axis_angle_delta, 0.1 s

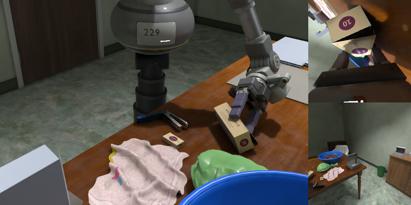R 620 184 47, 75 -50 -44, -5 61 -79, 62. Camera 1386 -137 539, -87 10 -48, 10 100 2

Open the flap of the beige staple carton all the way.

position: -0.1 0.4 -0.6; rotation: 0.98 0.21 0.00 4.3; gripper: 5.2
